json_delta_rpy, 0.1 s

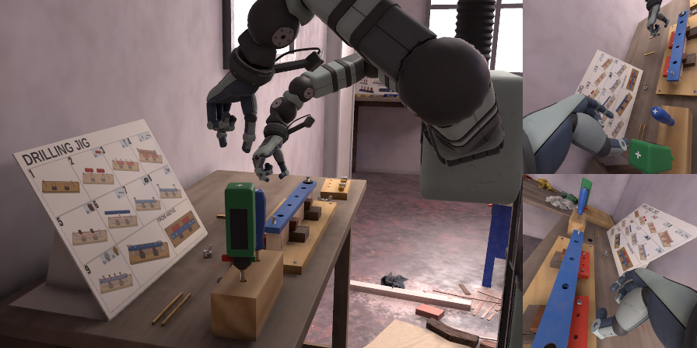R 466 -152 104, -31 21 -93, 56 83 0, 21, tips 13 16 91, 14 63 92, 5 37 62, -8 34 55. L 409 320 285, 0 -1 -100, -86 51 -1, 26, tips 12 -13 104, 13 -66 105, 5 -36 62, -9 -34 55. Base. Camera 146 1099 432, 27 -94 -23, -96 -27 0

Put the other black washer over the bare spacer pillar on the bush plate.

{"right": {"position": {"x": 4.5, "y": 22.2, "z": -3.0}, "rotation": {"roll": 0.1, "pitch": -0.1, "yaw": -0.4}}}
